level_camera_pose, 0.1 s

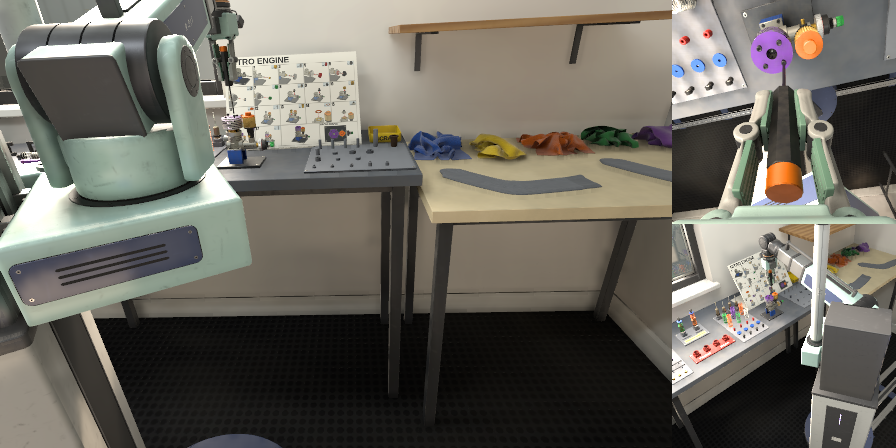R -277 73 1041, 0 100 0, 97 0 -23, 17. Base. Camera 1161, -2 44 90, 100 5 0
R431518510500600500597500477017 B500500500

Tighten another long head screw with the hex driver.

R431520510500600500595500470000
